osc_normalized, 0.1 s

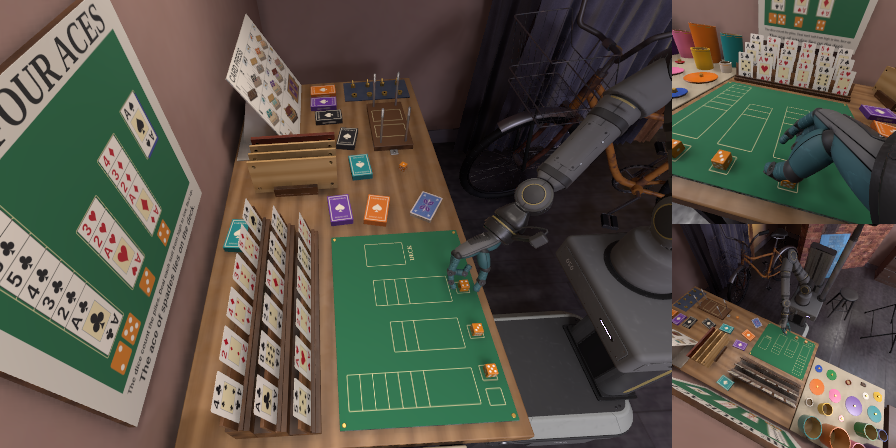R 450 25 874, 11 59 -80, 98 -18 0, 20, tips 12 17 105, 13 62 105, 6 37 62. Base. Camera 702 379 1524, 0 -64 -77, -100 5 -4

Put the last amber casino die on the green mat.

[0.013, -0.161, 0.003, -0.042, 0.009, -0.058, 0.50, 0.000, 0.000, 0.000, 0.000, 0.000, 0.000, 0.000, 0.000, 0.000, 0.000, 0.000, 0.000]
